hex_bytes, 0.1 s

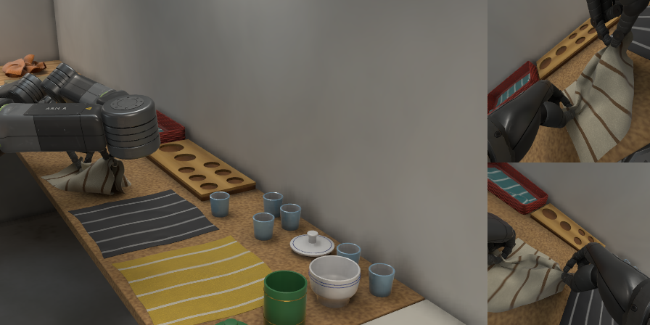R -320 508 1395, -6 99 9, 82 0 57, 0, tips 18 41 123, 19 55 124, 7 45 62, -10 43 56, -22 42 51. L -421 573 1507, 4 99 -10, -91 -1 -42, 0, tips 16 -43 123, 16 -57 124, 7 -45 63, -10 -43 56, -22 -42 51. Base. Camera 602, 0 35 94, 100 0 0

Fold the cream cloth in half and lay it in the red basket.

80A80F7D1800800800FF38008008008008008008008008008008008008008008007F27ED78C800800800FFF800800800800800800800800800800800800800800800800800800
